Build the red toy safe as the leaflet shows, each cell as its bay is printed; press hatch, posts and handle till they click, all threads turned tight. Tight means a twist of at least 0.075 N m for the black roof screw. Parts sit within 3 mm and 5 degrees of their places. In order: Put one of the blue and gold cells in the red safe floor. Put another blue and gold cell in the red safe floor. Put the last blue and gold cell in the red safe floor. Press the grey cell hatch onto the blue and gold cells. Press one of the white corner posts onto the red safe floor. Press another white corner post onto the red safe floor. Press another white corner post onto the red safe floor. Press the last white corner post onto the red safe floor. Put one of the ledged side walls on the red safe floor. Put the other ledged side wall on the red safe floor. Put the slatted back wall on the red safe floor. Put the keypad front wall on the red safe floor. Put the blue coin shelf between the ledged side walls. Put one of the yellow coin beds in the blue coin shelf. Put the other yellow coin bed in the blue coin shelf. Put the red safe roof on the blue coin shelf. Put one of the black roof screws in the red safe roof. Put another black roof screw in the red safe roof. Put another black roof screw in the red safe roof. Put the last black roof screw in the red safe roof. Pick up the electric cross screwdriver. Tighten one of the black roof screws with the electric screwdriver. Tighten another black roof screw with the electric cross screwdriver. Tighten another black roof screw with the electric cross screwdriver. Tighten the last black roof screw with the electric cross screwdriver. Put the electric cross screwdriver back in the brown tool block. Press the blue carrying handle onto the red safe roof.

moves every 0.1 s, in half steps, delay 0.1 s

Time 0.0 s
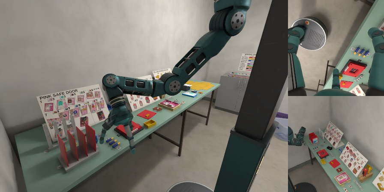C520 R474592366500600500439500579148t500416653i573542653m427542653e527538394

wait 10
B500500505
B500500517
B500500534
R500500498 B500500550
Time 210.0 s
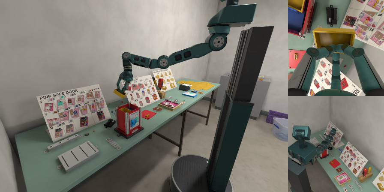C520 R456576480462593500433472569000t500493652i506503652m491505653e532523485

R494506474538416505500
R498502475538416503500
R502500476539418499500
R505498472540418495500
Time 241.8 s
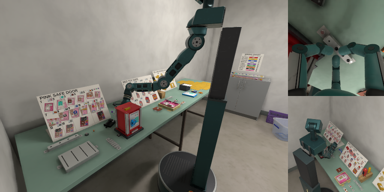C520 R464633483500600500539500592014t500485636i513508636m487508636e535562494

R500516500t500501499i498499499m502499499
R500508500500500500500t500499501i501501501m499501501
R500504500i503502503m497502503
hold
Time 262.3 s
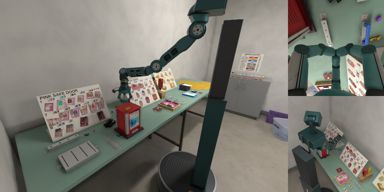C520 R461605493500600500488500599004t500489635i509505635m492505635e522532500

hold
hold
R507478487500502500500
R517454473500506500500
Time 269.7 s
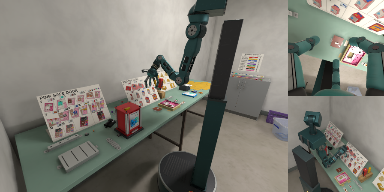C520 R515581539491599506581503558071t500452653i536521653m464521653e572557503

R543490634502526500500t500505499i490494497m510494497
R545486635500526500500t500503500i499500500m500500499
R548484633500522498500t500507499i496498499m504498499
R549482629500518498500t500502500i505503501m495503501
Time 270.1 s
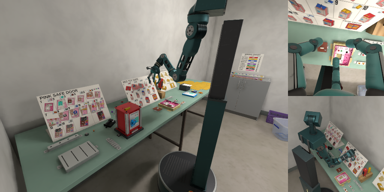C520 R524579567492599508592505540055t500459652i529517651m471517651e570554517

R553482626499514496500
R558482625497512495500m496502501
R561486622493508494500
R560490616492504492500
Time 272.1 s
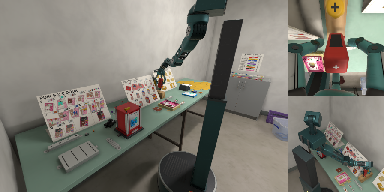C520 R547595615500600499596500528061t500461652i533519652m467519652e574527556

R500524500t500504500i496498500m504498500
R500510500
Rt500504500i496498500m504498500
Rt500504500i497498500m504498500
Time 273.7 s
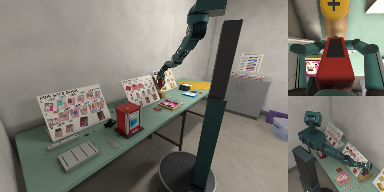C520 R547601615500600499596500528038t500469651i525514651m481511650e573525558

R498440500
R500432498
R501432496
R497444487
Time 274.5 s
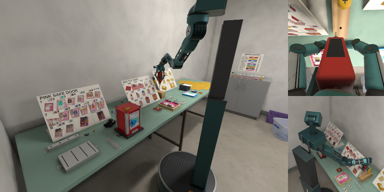C520 R544581607501600499597499526038t500469651i525515651m481511650e573533550

R437478386500504500500
R432484384501500502500
R429486388501498504500
R428484392501494504500
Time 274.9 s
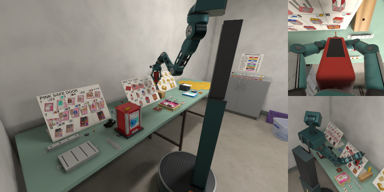C520 R531577584500600500597500525038t500469651i525515651m481511650e569546533

R426482389501492504500
R426482389501488502500
R429480388500486502500
R429478388500484502500m537479470
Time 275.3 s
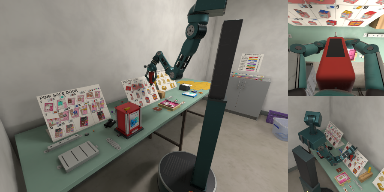C520 R517574563498600501595501530038t500469651i525515651m481511650e565552520

R431476388500482502500
R431474388500482500500
R431474388498482500500
R431472388498480500500
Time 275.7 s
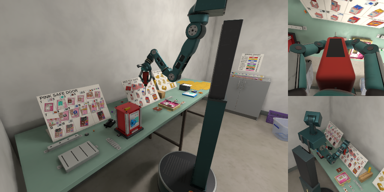C520 R501569536498600501590501543038t500469651i525515651m481511650e559553511

R431472388498480500500
R431470386500478500500
R433472387500478502500
R435470387500478502500
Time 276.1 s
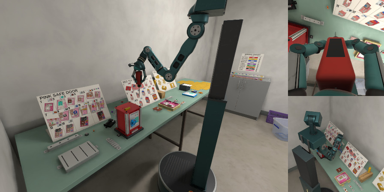C520 R487564512499600501583500556038t500469651i525515651m481511650e549551505

R435470387498478500500
R435470387498478500500
R433472387500478500500
R435472387500478502500i460476469m537479471
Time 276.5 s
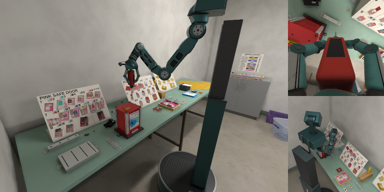C520 R474558488500600501573500569038t500469651i525515651m481511650e537545496

R435472385498478501500
R437476386498480501500
R439480388500480500500
R448486403500482500500
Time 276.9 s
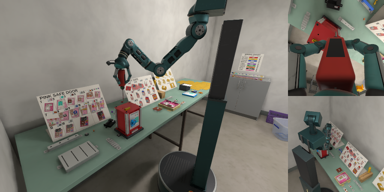C520 R460553463500600501561499579038t500469651i525514651m481511650e525536485

R456490419498484501500
R473500450498490501500
R487506478
R497506497
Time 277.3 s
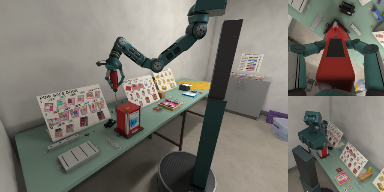C520 R453553448501600501553499585038t500469651i525514651m481511650e518527476

hold
hold
hold
R502502500499498504500
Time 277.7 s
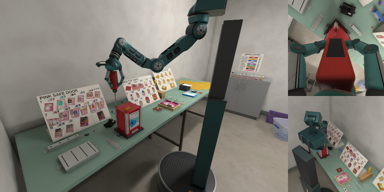C520 R452553448500600500553500585038t500469651i525514651m481511650e518527475

R506504501498498508500
R505506503499500506500
R503506503
R501508502i460476469m536479472
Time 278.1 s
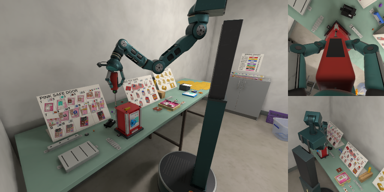C520 R453555448497600499553502585038t500469651i525514651m481511650e520530476

R500508500
R500512500
R500514500
R502514500
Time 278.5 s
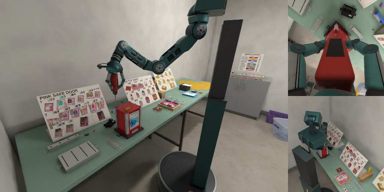C520 R453557448497600499553502585038t500469651i525514651m481511650e521531476

R502518500
R500520500
hold
hold
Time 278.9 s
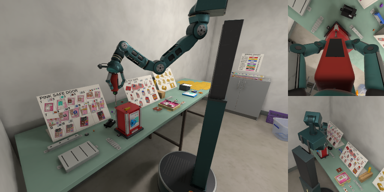C520 R453557448496600499553503585038t500469651i525514650m481511650e521531476

hold
Rt500534482i460476469m536480474
hold
hold
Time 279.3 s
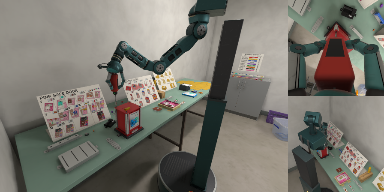C520 R453557448496600499553503585038t500469651i525514650m481511650e521531476

hold
hold
Ri460476469
Ri460476469
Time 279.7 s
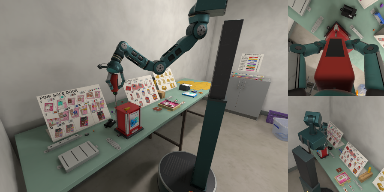C520 R453558448496600499553503585038t500469651i525514651m481511650e521531476

Ri460476469
R500516500i460475469
Ri460475469
R500516500i460475469
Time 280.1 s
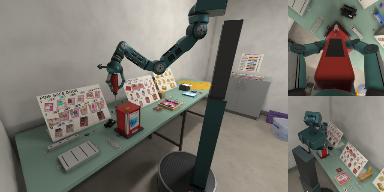C520 R453558448496600499553503585038t500469651i525514651m481511650e521531476

Ri460475469
Ri460475469
R500516500i460475469
Ri460475469
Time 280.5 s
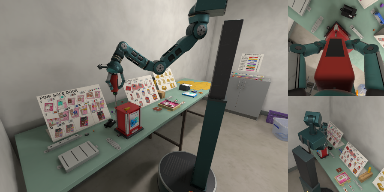C520 R453558448496600499553503585038t500469651i525514651m481511650e521531476

Ri460475469m535480475
Ri460475469
Ri460475469
Ri460475469
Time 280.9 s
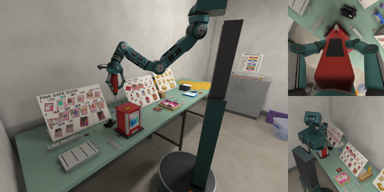C520 R453558448496600499553503585038t500469651i525514651m481511650e521531476

R500516500i460475469
Ri460475469
Rt500534481i460475469
Ri460475469
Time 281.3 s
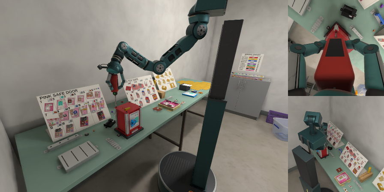C520 R453558448496600499552503585038t500469651i525514651m481511650e521531476

Ri460475469
R500516500i460475468
Ri460475469
Ri460475469
Ri460475469
Ri460475469
Ri460475469
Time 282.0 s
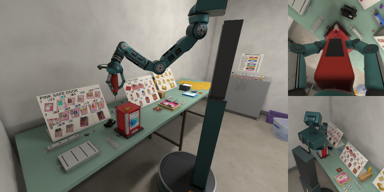C520 R453558448496600499551503586038t500469651i525514651m481511650e521531476

Ri460475469
Ri461475469m534480476
R500512502500502498500i461475469
R500506502500498498500i461475469
R500500502500494498500i461475469
R500496502500490498500i461475468
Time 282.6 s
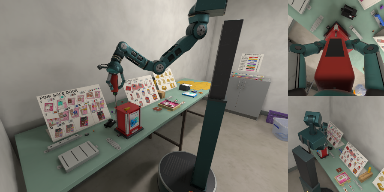C520 R453558448496600499549502587038t500469651i525514651m481511650e521531476

R500488502500490500500i461475468
R501474502i461475468
R510466509500504502500i461475468
R527468525500516500500i461475468m535480475
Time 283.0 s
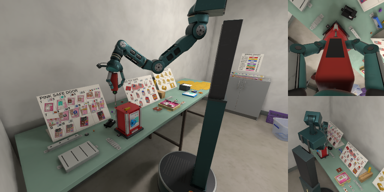C520 R453555449497600499545502589038t500469651i525514651m481511651e520529477

R548476547500530500500i461475468
R570484569500544500500i461475468
R580492577500548500500i461475468
R573498571500544498500i461474468
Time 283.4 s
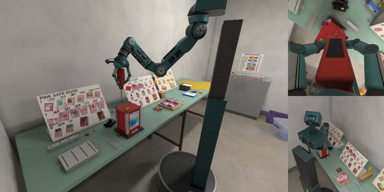C520 R464551460496600500565503576038t500469651i525514651m481511651e525536480

R554506550500532498500i461474468
R529514526500518498500i461474468
R510516509i461474468
Ri461474468
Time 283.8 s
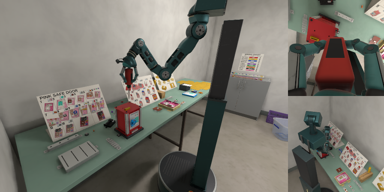C520 R473553469496600500579503562038t500469651i525514651m481511651e534543484

Ri461474468
Ri461474468
Ri461474468
Ri461474468
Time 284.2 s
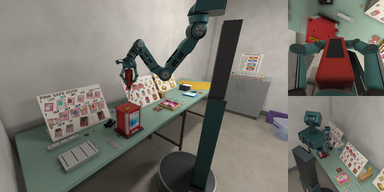C520 R473553469497600500579502562038t500469651i525514651m481511651e535544485

R500498500i461474468
R498502501498500500500i461474468
R496506501497500497500i461474468
R498508501i461474468
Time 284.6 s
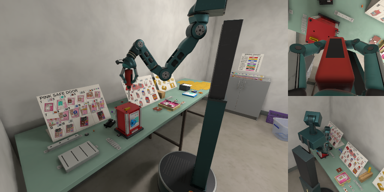C520 R473554469497600500579502562038t500469651i525514651m481511651e534544485

R500506500i461474468
R502506500i461474468
R502508500i461474468
R502512500i461474468
